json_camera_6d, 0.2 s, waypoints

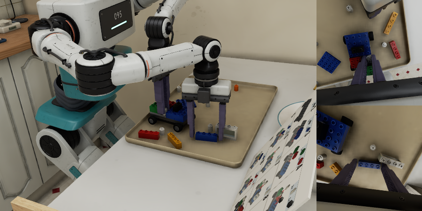R 142 83 997, 7 89 45, 95 8 -30, 74. L 16 9 1078, 7 89 45, -58 40 -71, 14. Base. Camera 1310, -7 -89 -45
{"right": {"position": [0.142, 0.083, 0.997], "rotation": [0.303, -0.451, 0.840, 0.951, 0.081, -0.299], "gripper": 0.074}, "left": {"position": [0.016, 0.009, 1.078], "rotation": [0.812, 0.215, -0.542, -0.579, 0.403, -0.708], "gripper": 0.014}, "base": [0.000, 0.000, 0.000]}

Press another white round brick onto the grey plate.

{"right": {"position": [0.142, 0.082, 0.997], "rotation": [0.296, -0.451, 0.842, 0.953, 0.077, -0.294], "gripper": 0.051}, "left": {"position": [0.016, 0.009, 1.078], "rotation": [0.807, 0.216, -0.549, -0.586, 0.403, -0.703], "gripper": 0.024}, "base": [-0.001, 0.000, 0.000]}
